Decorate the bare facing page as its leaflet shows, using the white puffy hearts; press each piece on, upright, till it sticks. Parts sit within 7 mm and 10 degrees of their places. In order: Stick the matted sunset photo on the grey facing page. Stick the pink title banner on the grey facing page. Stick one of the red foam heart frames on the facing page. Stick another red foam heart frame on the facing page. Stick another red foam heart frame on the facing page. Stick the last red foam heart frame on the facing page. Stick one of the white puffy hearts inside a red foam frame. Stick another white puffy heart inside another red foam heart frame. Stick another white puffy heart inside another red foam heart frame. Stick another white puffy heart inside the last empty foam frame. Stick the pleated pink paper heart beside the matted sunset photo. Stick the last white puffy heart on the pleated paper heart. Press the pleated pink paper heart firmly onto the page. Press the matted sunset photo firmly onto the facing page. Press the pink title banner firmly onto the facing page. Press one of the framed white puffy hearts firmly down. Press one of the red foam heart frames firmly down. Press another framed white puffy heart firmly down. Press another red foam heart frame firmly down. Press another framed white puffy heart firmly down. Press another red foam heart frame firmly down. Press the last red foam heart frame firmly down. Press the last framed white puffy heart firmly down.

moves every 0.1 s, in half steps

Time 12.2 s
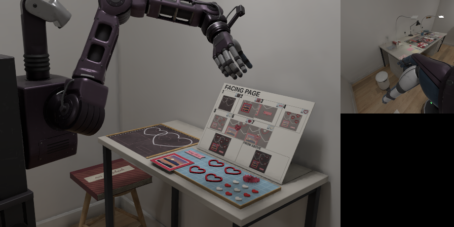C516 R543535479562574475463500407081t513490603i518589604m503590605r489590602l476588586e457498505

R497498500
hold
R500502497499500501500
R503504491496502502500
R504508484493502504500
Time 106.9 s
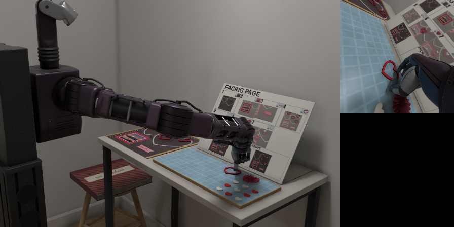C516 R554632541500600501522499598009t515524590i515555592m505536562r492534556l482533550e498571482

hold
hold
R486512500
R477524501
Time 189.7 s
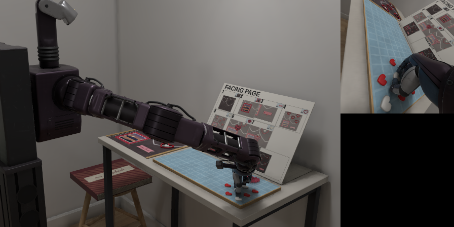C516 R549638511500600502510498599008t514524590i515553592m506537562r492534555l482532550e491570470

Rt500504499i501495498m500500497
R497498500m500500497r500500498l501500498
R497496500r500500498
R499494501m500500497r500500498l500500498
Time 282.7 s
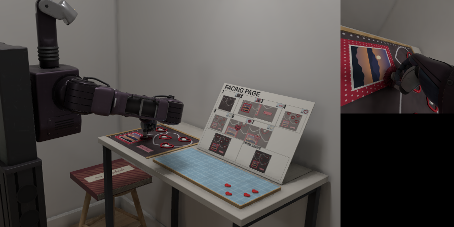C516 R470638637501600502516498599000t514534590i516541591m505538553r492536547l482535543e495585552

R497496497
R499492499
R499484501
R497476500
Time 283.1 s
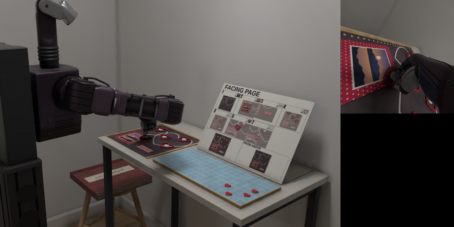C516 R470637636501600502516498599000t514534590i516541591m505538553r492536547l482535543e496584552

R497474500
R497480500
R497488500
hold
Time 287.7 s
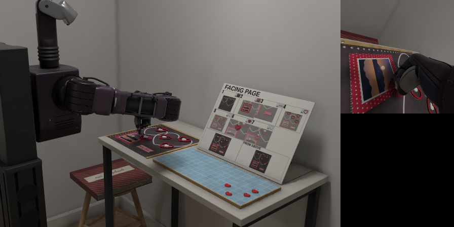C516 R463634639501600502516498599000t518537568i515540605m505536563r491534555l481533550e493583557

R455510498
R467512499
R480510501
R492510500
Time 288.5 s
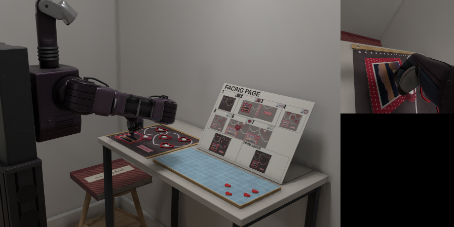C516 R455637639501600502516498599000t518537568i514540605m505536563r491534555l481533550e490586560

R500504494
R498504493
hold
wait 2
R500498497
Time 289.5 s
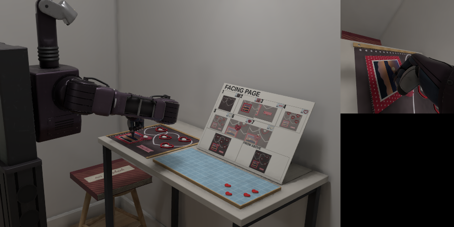C516 R456636636501600502516498599000t518537568i514540605m505536563r491534555l481533550e492586557

R524490448e531486452
R528492436
R532494428
R533498427
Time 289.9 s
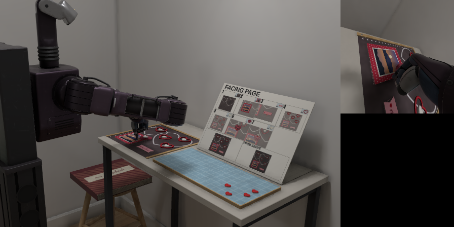C516 R462634623501600502516497599000t518537568i514540605m505536563r491534555l481533550e499584545

R532502428
R529504434
R525506441e517490436
R520508456
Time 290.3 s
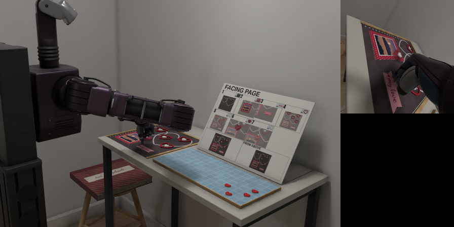C516 R469635609501600502516498599000t518537568i514540605m505536563r491534555l481533550e503583530

R513506469
R507508484
R501510493
R499510499
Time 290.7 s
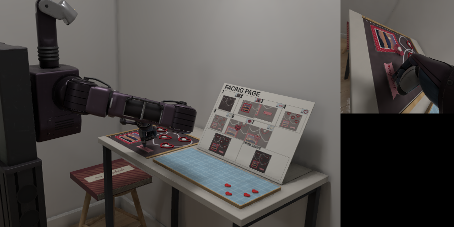C516 R471636605501600502516498599000t518537568i514540605m505536563r491534555l481533550e504583525

R499506501
R500504500
R500502497
R501502496
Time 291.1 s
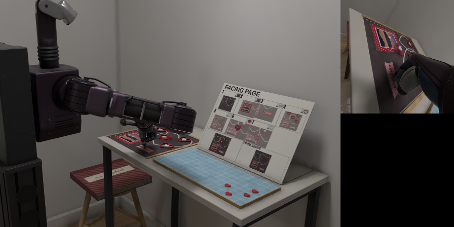C516 R471637604501600502516498599000t518537568i515540604m505536563r491534555l481533550e504583524

R501500496
R500492497
R500486500
R499486501
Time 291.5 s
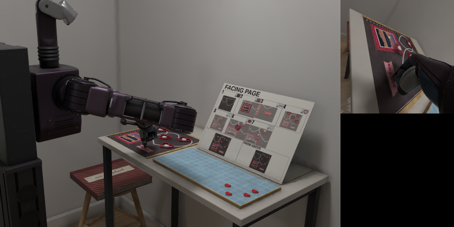C516 R471636604501600502516498599000t518537568i515540605m505536563r491534555l481533550e504583523

hold
hold
hold
R509496505
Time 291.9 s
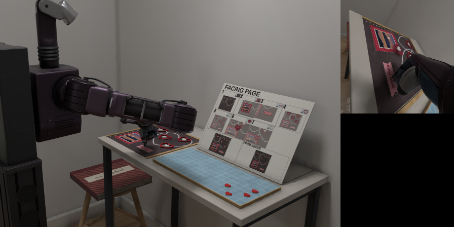C516 R471635604501600502516498599000t518537568i515540605m505536563r491534555l481533550e504582524

R520494511
R533492515
R544492520
R553494525
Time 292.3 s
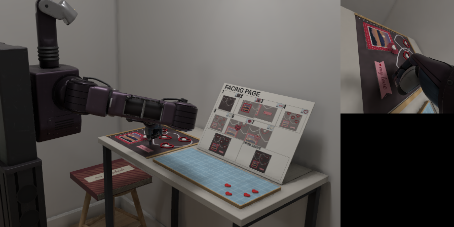C516 R478634607501600502516498599000t518537568i515540605m505536563r491534555l481533550e505580523

R559498528
R556502528e503484506
R549504524
R536506517
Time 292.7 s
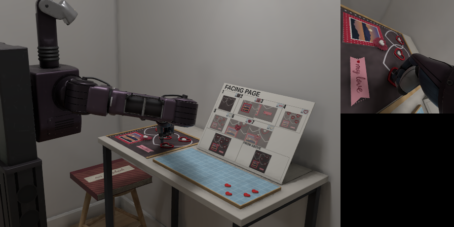C516 R490634612500600502516498599000t518537568i515540605m505536563r491534555l481533550e505577525

R527508512
R513510507
R503510503
R497508500
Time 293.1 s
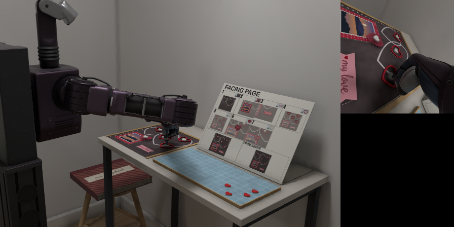C516 R494636614500600502516498599000t518537568i515540605m505536563r491534555l481533550e505578526

R497506500
R496502502
R494502503
R493502504
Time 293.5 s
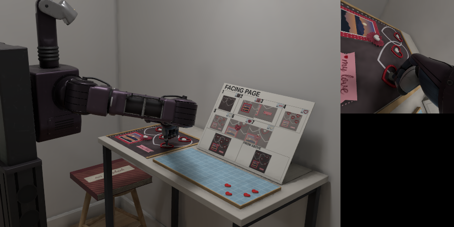C516 R494637614501600502516498599000t518537568i515539604m505536563r491534555l481533550e505578526

R494500503
R496492502
R496484504i500502501
R492486514i500501500
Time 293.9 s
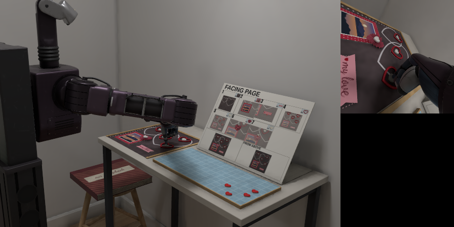C516 R493635615501600502516498599000t518537568i515540605m505536563r491534555l481533550e505578527

R487492526
R485500533
R485504533
R489510520i500501501
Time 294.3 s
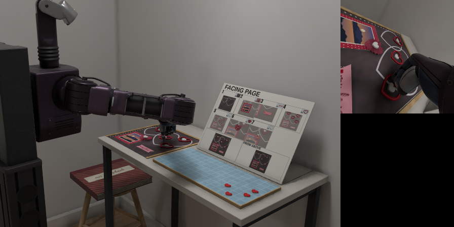C516 R491635620501600502516498599000t518537568i515538604m505536563r491534555l481533550e504579533

R496510507
R499508499
R499506499i499501500
R496504499
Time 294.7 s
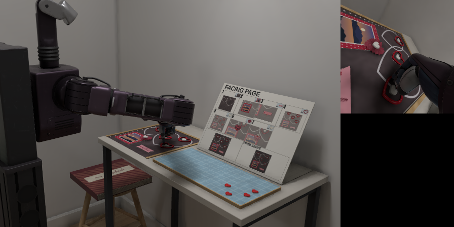C516 R490637621501600502516498599000t518537568i515539604m505536563r491534555l481533550e503580534

R494500497
R493500496i500502501
R494500497i500502501
R496492499
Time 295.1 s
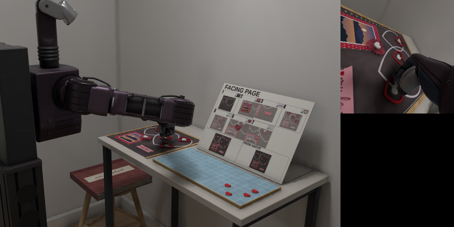C516 R490637621501600502516498599000t518537568i515540605m505536563r491534555l481533550e503580533

R496486499i499500500
R497486500i500499500
hold
hold
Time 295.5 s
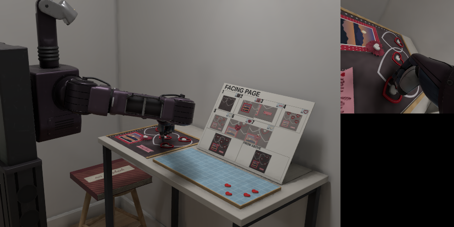C516 R489635621501600502516498599000t518537568i515540605m505536563r491534555l481533550e504579533

hold
R509496505
R520492514
R535490522e499486516
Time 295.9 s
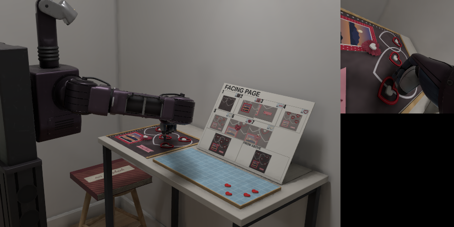C516 R492634622501600502516498599000t518537568i515540605m505536563r491534555l481533550e504578534

R547492528e498484520
R559494534e495488526
R563498535e492494531
R560502535
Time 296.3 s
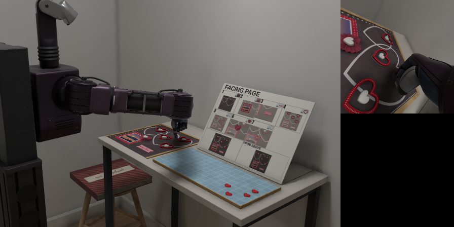C516 R505634629500600502516498599000t518537568i515540605m505536563r491534555l481533550e502576539

R553506531
R540506524
R529506516
R514508508
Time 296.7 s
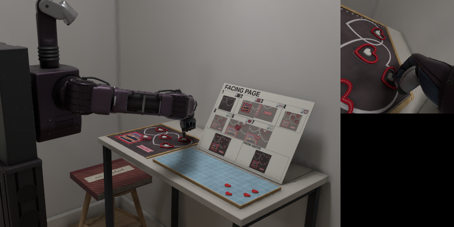C516 R513635634500600502516498599000t518537568i515540605m505536563r491534555l481533550e500578545

R503510503
R499508501
R497506500
R494502500
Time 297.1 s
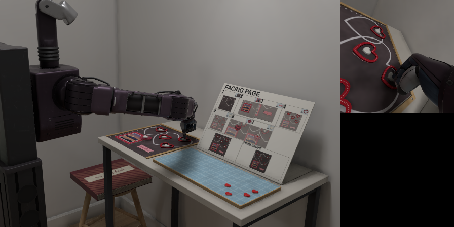C516 R514637634501600502516498599000t518537568i515540605m505536563r491534555l481533550e499579546

R493502499
R492502500
R492500500
R494492500
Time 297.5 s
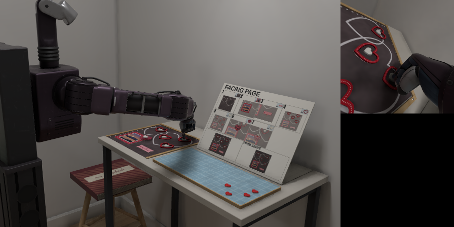C516 R513637634501600502516498599000t518537568i515540605m505536563r491534555l481533550e500579546

R496484502
R495484514
R491492527
R490502534
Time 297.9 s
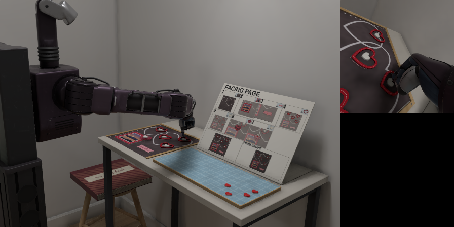C516 R512635638501600502516498599000t518537568i515540605m505536563r491534555l481533550e499578549

R488506533
R492508520
R496508507
R499508501
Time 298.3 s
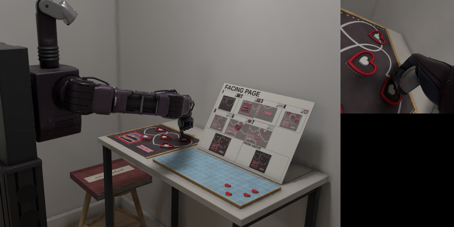C516 R511637641501600502516498599000t518537568i515540605m505536563r491534555l481533550e496579553

R497506500
R496502499
R494500497
R493502496
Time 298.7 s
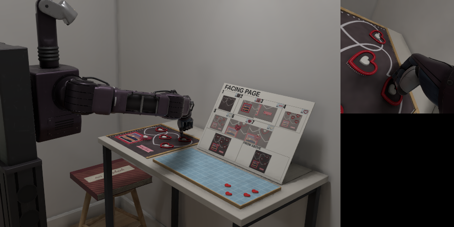C516 R510637641501600502516498599000t518537568i515541605m505536563r491534555l481533550e496580553

R493500496
R494492497
R496484499
R486482500
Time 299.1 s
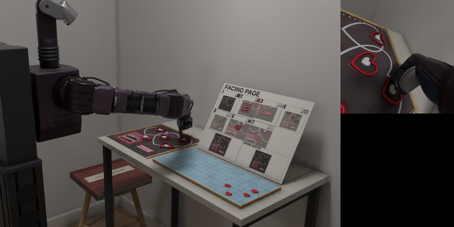C516 R510635641501600502516498599000t518537568i515541605m505536563r491534555l481533550e497579552

R472486501e504486496
R458490501e504486498
R446494501e503488500
R439498503
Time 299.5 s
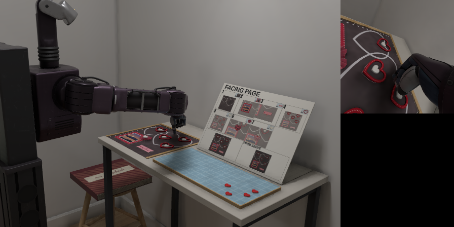C516 R501634641501600502516498599000t518537568i515541605m505536563r491534555l481533550e497576552

R439504503
R449506501
R463508501
R480510501
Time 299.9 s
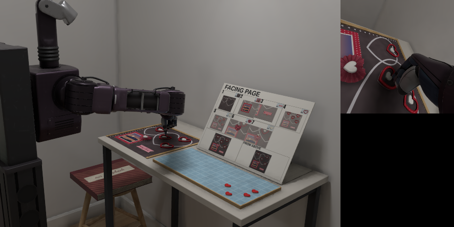C516 R492635642501600502517498599000t518537568i515541605m505536563r491534555l481533550e497577552

R492512500
R497508500
R497504500
R496502499
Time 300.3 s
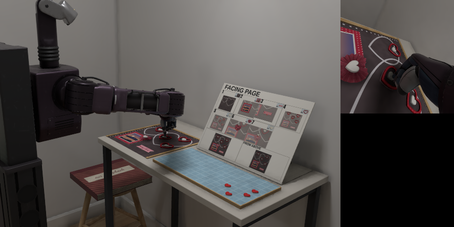C516 R492637642501600502516498599000t518537568i515540605m505536563r491534555l481533550e497578553

R494502497
R493502496
R493500496
R494492497
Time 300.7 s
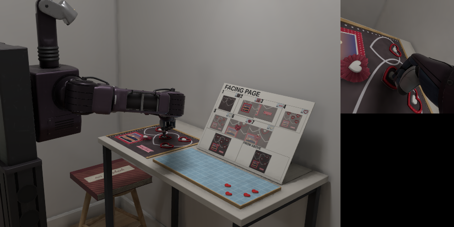C516 R491637641501600502516498599000t518537568i515540605m505536563r491534555l481533550e497578552

R496486499
R497486500
hold
hold
hold
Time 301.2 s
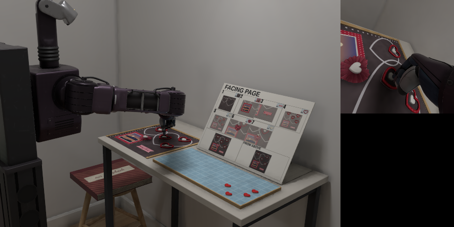C516 R491635641501600502516498599000t518537568i515540605m505536563r491534555l481533550e497577552

R495498514
R489498529
R485502536
R485506533
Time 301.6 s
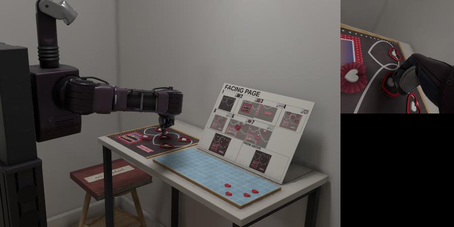C516 R489635646501600502516498599000t518537568i515540605m505536563r491534555l481533550e494578557

R492508520
R496508507
R499508501
R497506500
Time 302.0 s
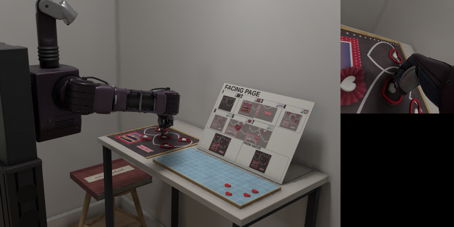C516 R489637648501600502516498599000t518537568i515540605m505536563r491534555l481533550e492579559

R496502499
R494502497
R493502496
R493500496
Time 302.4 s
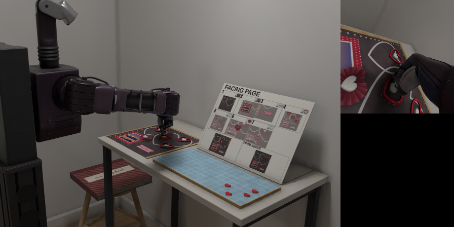C516 R488637648501600502516498599000t518537568i515540605m505536563r491534555l481533550e493579559

R494492497
R497484500
R500482511e496486510
R503488523e488488522
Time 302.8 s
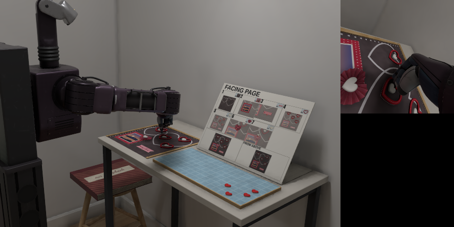C516 R488635648501600502516498599000t518537568i515541605m505536563r491534555l481533550e493578559

R508492538
R514494549
R514498555
R513504553
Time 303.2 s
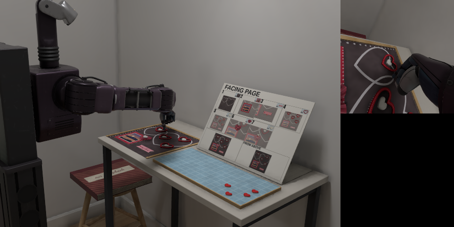C516 R490634656500600502516498599000t518537568i515541605m505536563r491534555l481533550e486578568

R511506544
R506508531
R502510516
R500510506
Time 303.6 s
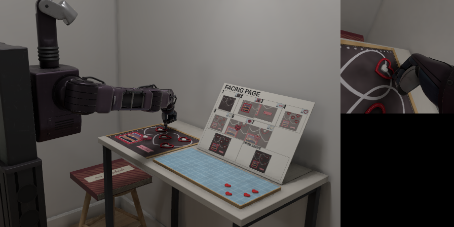C516 R493636665500600502516498599000t518537568i515541605m505536563r491534555l481533550e476580576

R500508500
R499506499
R496504499
R494502497
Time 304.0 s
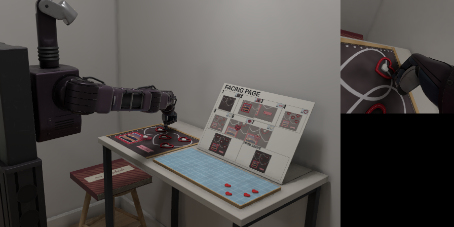C516 R493637665501600502516498599000t518537568i515540605m505536563r491534555l481533550e476581577

R493502496
R494500494
R496494496
R496486499
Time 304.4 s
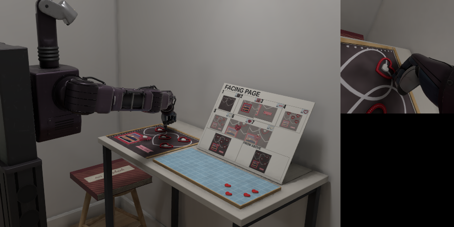C516 R492637664501600502516498599000t518537568i514541605m505536563r491534555l481533550e477581575

R485484507
R473490513
R467498518
R469502518
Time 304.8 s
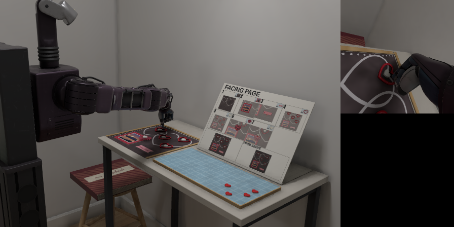C516 R488635666501600502516498599000t518537568i515541605m505536563r491534555l481533550e475580577

R479506510
R492508503
R497508500
R497506500
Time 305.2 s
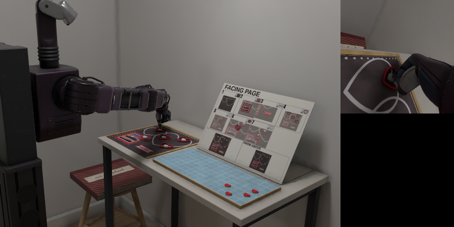C516 R486636668501600502516498599000t518537568i515541605m505536563r491534555l481533550e472581579

R500504500
R501502501
R503502503
R503500503
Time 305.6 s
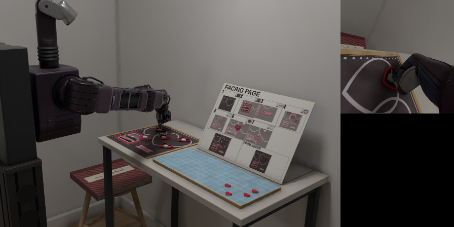C516 R486637668501600502516498599000t518537568i515539604m505536563r491534555l481533550e471581580

R501492501
R500484500
R499484499
hold
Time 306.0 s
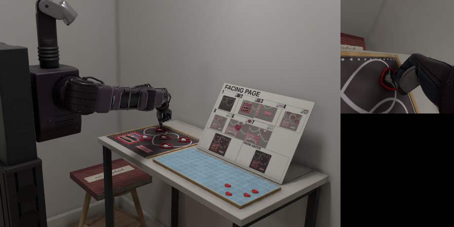C516 R486635669501600502516498599000t518537568i515540605m505536563r491534555l481533550e472580580

hold
hold
R499490499503500500500
R497480497504500498500
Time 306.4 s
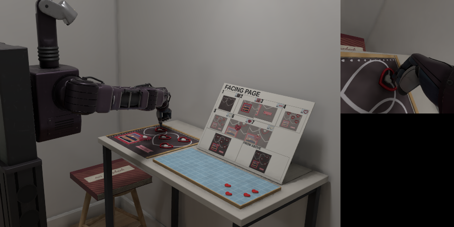C516 R486634669501600503516497599000t518537568i515540605m505536563r491534555l481533550e472580579

R497470494511502497500e540478475
R494460492517502497500
R492452482524502495500
R488446472530502495500
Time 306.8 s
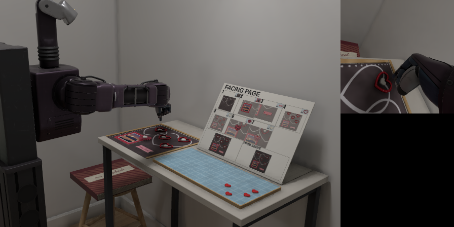C516 R486627667504599514517486597000t518537568i515540605m505536563r491534555l481533550e482575572

R481442462532504495500
R475442454532504495500
R470444447534502493500
R467446439535502495500
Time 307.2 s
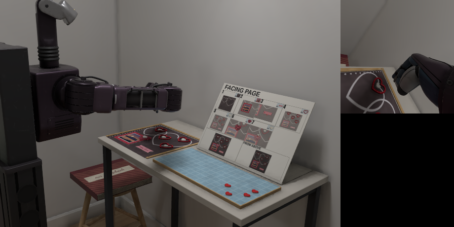C516 R481613657510591540518459589000t518537568i515540605m505536563r491534555l481533550e494575557

R464450430535504495500
R463452426534504493500
R460456423531504494500
R460462423530504495500e511538439
